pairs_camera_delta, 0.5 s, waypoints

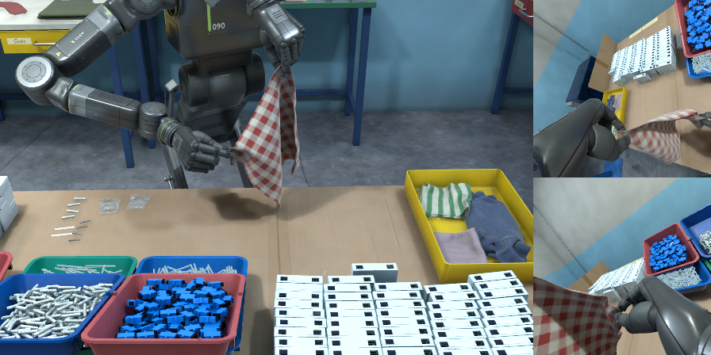R -79 -48 1244, 96 28 8, -4 42 -91, 0, tips 15 41 125, 19 53 126, 6 45 63, -10 43 56, -22 42 51. L 33 -229 1203, 11 73 67, -63 -47 62, 0, tips 15 -40 123, 16 -54 124, 7 -45 63, -10 -43 56, -22 -42 51. Base. Camera 808, -1 -85 -53

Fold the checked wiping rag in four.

R: position x=-14 y=-3 z=-15 rotation rx=-3.3 ry=-15.2 rz=-2.8 thumb thumb_x=+2 thumb_y=+15 thumb_z=-5 index index_x=+1 index_y=-16 index_z=-6 middle middle_x=+0 middle_y=+0 middle_z=+0 ring ring_x=+0 ring_y=+0 ring_z=+0 little little_x=+1 little_y=-1 little_z=+1 | L: position x=-13 y=-5 z=+18 rotation rx=-2.7 ry=-2.6 rz=+0.1 thumb thumb_x=+0 thumb_y=-9 thumb_z=-3 index index_x=+1 index_y=+8 index_z=-3 ring ring_x=+0 ring_y=+0 ring_z=+0 little little_x=+0 little_y=+0 little_z=+0
